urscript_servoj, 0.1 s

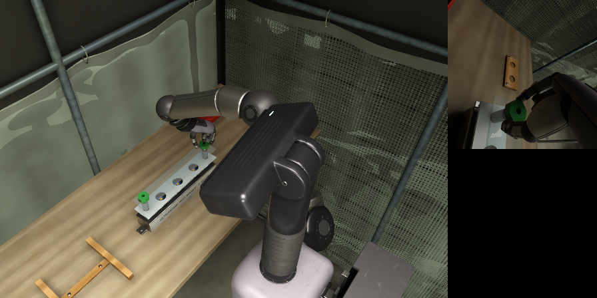R joints 141 17 11 82 -50 -89 137, 492 -297 131, 0 0 -100, -53 -85 0, 20, tips 13 16 104, 14 60 106, 6 38 53, -8 36 47. Torso joints 714. Base. Camera -101 347 977, 44 -55 -71, -79 -62 -1
servoj([2.4657, 0.3036, 0.1898, 1.4237, -0.8733, -1.5528, 2.3993])
rq_move(191)
set_thumb([0.013, 0.016, 0.104])
set_index([0.014, 0.060, 0.106])
set_middle([0.006, 0.038, 0.053])
set_ring([-0.008, 0.036, 0.047])
set_torso([0.714])
set_base([0.000, 0.000, 0.0000])

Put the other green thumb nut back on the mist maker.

servoj([2.6385, 0.4001, 0.2068, 1.7348, -1.1883, -1.2746, 2.1140])
rq_move(166)
set_thumb([0.013, 0.011, 0.104])
set_index([0.013, 0.067, 0.106])
set_middle([0.006, 0.038, 0.057])
set_ring([-0.008, 0.035, 0.051])
set_torso([0.715])
